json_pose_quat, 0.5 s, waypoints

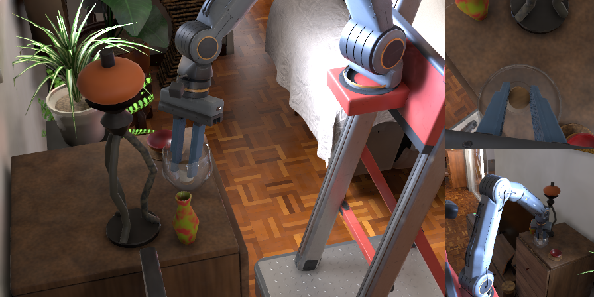R 563 253 50, 22 22 -95, 72 -70 0, 30. Camera 720 1493 1014, -15 -79 -59, -97 22 -4
{"arm": {"position": [0.563, 0.253, 0.050], "rotation": [0.058, -0.910, -0.384, -0.143], "gripper": 0.030}}

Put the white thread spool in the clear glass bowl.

{"arm": {"position": [0.563, 0.253, 0.042], "rotation": [0.058, -0.910, -0.384, -0.144], "gripper": 0.045}}
